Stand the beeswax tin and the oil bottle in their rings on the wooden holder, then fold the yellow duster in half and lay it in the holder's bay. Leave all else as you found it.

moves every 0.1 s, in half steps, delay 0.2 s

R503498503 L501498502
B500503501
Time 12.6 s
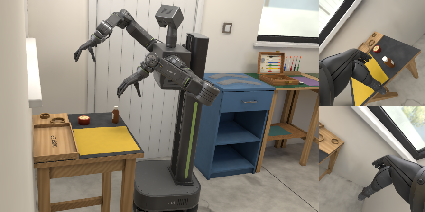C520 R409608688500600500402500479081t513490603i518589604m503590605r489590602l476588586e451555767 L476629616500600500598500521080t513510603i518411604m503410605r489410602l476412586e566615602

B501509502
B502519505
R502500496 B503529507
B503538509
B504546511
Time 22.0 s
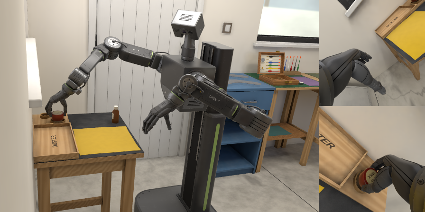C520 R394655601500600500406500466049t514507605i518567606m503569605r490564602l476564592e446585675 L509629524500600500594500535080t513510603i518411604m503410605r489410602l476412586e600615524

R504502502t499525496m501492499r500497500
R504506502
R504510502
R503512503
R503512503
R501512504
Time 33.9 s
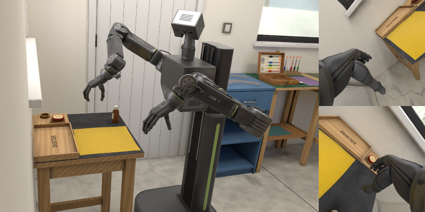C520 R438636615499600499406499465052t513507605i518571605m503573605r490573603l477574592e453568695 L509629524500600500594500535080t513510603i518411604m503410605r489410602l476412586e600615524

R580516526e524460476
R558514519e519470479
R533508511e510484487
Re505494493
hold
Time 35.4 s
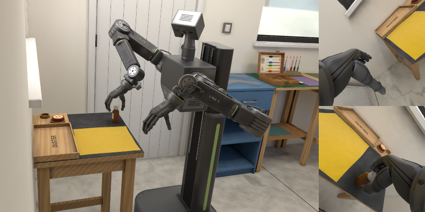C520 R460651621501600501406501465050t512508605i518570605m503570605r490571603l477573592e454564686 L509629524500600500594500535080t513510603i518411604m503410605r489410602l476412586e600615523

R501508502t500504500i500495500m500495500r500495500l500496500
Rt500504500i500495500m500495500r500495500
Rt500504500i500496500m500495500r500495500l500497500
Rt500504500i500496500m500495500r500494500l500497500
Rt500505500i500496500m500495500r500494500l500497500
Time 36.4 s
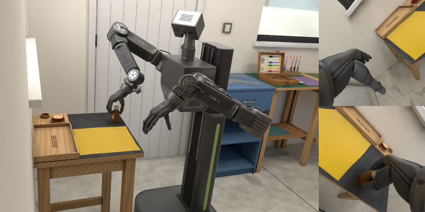C520 R461655621501600501406501465029t513517605i518559605m503559606r490555603l477561592e452567683 L509629524500600500594500535080t513510603i518411604m503410605r489410602l476412586e600615524

R501496502t501523493i499486496m501490497r499498500
R501482502l500498500
R500464503e516472515
R486440502t502522493e524460534
R467424502e529458549
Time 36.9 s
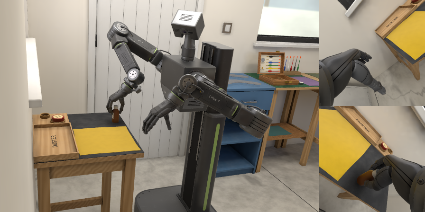C520 R460653621501600501406501465027t513520604i518559605m504559606r489553603l477554592e452566684 L509629524500600500594500535080t513510603i518411604m503410605r489410602l476412586e600615524

R431436499e518478558
R398460495e505502549
R374482492498500501500e493520535
R364494493e487526522
R364496493e477540517
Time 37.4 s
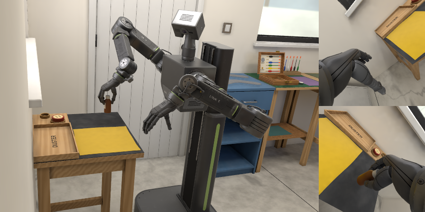C520 R448642620501600501406501465027t513520604i518559605m504559606r489552603l477554592e457561693 L509629524500600500594500535080t513510603i518411604m503410605r489410602l476412586e600615524

R366498494e472550511
R366500494
R364500496
R366500494
R364500493
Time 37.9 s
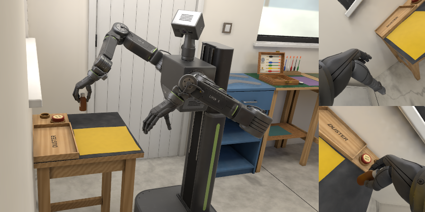C520 R418641618501600500406501465027t513520604i518559605m504559606r489552603l477554592e452569697 L509629524500600500594500535080t513510603i518411604m503410605r489410602l476412586e600615524

R366500491
R367502493
R379510494
R394520494498500504500
R428532496
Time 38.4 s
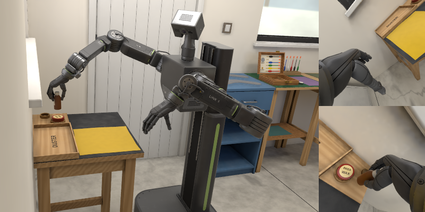C520 R388641616501600500406501465027t513520604i518559605m504559606r489552603l477554592e447578689 L509629524500600500594500535080t513510603i518411604m503410605r489410602l476412586e600615524

R462536499
R489528499
R500514500
hold
hold
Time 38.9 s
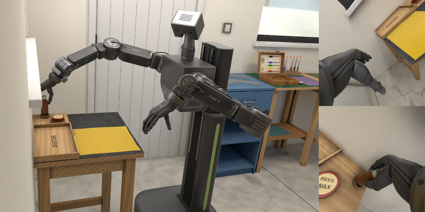C520 R375647615500600500406500465027t513520604i518559605m504559606r489552603l477554592e445588681 L509629524500600500594500535080t513510603i518411604m503410605r489410602l476412586e600615524

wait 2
R501500504
R501502504
R502506506
R501508504
R501512504
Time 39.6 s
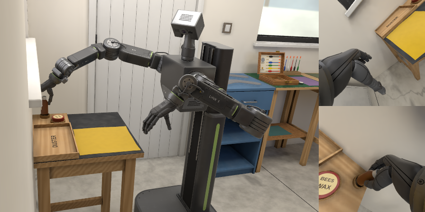C520 R375648615500600500406500465027t513520604i518559605m504559606r489552603l477554592e444588681 L509629524500600500594500535080t513510603i518411604m503410605r489410602l476412586e600615524

R503512503
R503514503
R501512502
R501512502
R501512502
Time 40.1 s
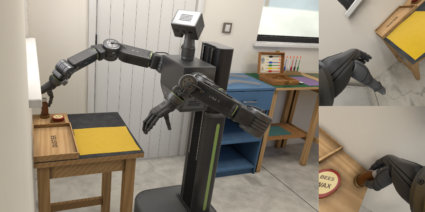C520 R375651615500600500406500465027t513520604i518559605m504559606r489552603l477554592e444589681 L509629524500600500594500535080t513510603i518411604m503410605r489410602l476412586e600615524

R503510503
hold
hold
hold
hold
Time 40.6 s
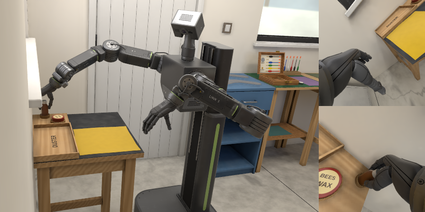C520 R375653615500600500406500465027t513520604i518559605m504559606r489552603l477554592e444590681 L509629524500600500594500535080t513510603i518411604m503410605r489410602l476412586e600615524

L500500503
L498502504501500502500
Rt501521494m500489496 L494504505504498502500e492506497
L490508506505498503500e488516495
Re502498493 L484512509507498505500e483520496
L478516511508498506500e481524493
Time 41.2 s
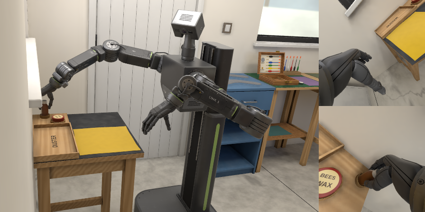C520 R376653615500600500406500465027t513520604i518559605m503559606r489552603l477554592e444590681 L509630524500600502594500535080t513510603i518411604m503410605r489410602l476412586e600615524

L472518514510498505500e478526490
L467520517511498506500e470530489
L463522521511498506500e467532489
L457524527512500508500e461532489
L452522530514500507500e454532487
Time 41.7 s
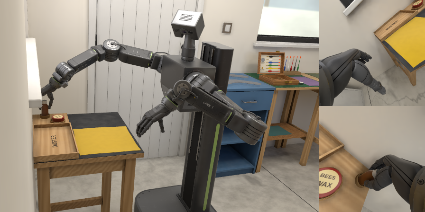C520 R375653615500600500406500465027t513520604i518559605m503558605r489552603l477554592e444590680 L503634527495600509593501537080t513510603i518411604m503410605r489410602l476412586e595620522

L448522537512502505500e449530483
L443520541511502506500e443526483
L441520545508504506500e440520483
L441518548505504506500e436516484
L442516550504506505500e436510484
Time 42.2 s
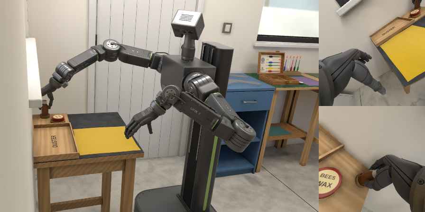C520 R375653615500600500406500465027t513520604i518559605m503558605r489552603l477554592e444590680 L491639534491598518593502536080t513510603i518411604m503410605r489410602l476412586e585627519

Rt500522493m501490496 L445514550e433502484
L447512548500506503500e433494484
L451510547496506501500e436488484
L456510543493506501500e442482484
L460510537491504502500e444474487
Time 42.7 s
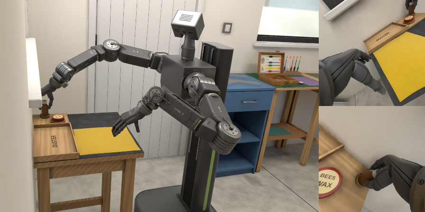C520 R375653615500600500406500465027t513520604i518559605m503558605r489552603l477554592e444590680 L478643544490598520594503533080t513510603i518411604m503410605r489410602l476412586e571628515

L465512530490502501500e450470488
L470510523489500502500e458466488
L475510517487500500500e458460491
L481510511487500500500e467462492
L485508505487498500500e475464492
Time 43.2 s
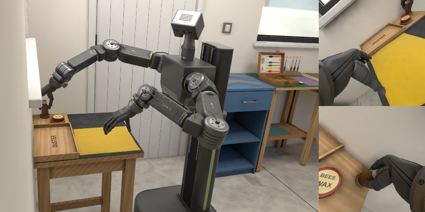C520 R375653615500600500406500465027t513520604i518559605m503559605r489552603l477554592e444590680 L470646550490599512595506531080t513510603i518411604m503410605r489410602l476412586e559623512

L489508499487498500500e476466497
L490506495487496500500e479466497
L492506494487496500500e483470496
L495504491490496501500e486472499
L496504493492496499500e492478497
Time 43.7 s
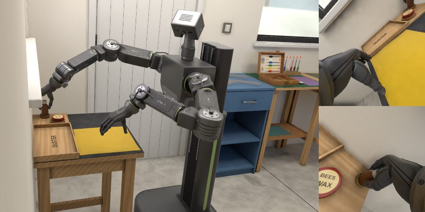C520 R375653615500600500406500465027t513520604i518559605m503559605r489552603l477554592e444590680 L466648550490599502594509532080t513510603i518411604m503410605r489410602l476412586e554615510

L498502491e496484498
L499500496496498501500e493488501
hold
L501498502497500500500
hold
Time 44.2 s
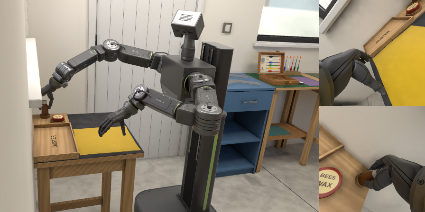C520 R375653615500600500406500465027t513520604i518559605m503559605r489552603l477554592e444590680 L465649548490599497594511533080t513510603i518411604m503410605r489410602l476412586e552610510

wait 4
L501498504
hold
hold
hold
Rt500514497i500491498m501493498 Lt500497501i500504501m500504500r500504500l500503502
Rt500503500i500498500m500498500 Lt500491501i500509501m500509500r500510500l500507504
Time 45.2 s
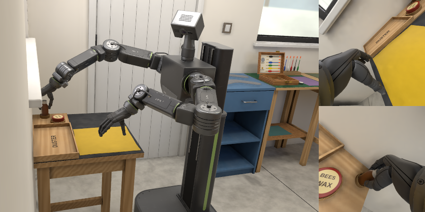C520 R375653615500600500406500465027t513520604i518559605m503559605r489552603l477554592e444590681 L466648548490599496594511533080t513510603i518411604m503410605r489410602l476412586e552609510

Rt500499500i500501500m500501500r500501500l500501500 Lt500488501i500513501m500512500r500512500l500509504
Rt500499500i500502500m500501500r500502500l500502500 Lt500488500i500512500m500512500r500512500l501510504
Rt500499500i500502500m500502500r500503500l500503500 Lt500489500i500511500m500512500r500512500l501509502
R501500502t500498500i500502500m500502500r500503500l500503500 Lt500492500i500505500m500508500r500507500l500508501
Rt500494500i500505500m500505500r500508500l500508500 Lt500487500i500506500r500506500l500506500
Rt500496500r500510500l500511500 Lt500498500i500502500m500502500r500502500l500503500
